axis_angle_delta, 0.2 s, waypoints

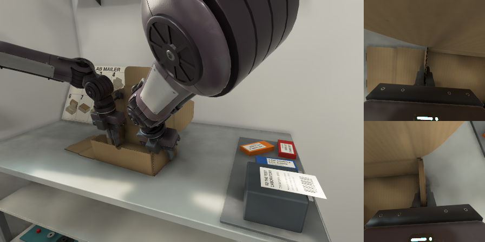R 487 -110 807, 53 2 -85, 5 -100 0, 10. L 483 108 808, 21 2 -98, 7 -100 -1, 2. Base. Camera -4 -414 1123, 84 43 -33, 46 -89 0

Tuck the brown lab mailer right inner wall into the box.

right position: -0.2 -0.2 -1.8; rotation: -0.17 -0.93 -0.32 1.5; gripper: 0.7
left position: 0.0 -0.2 -0.1; rotation: -0.60 -0.42 -0.69 0.6; gripper: 0.0
base: 0.0 0.0 0.0
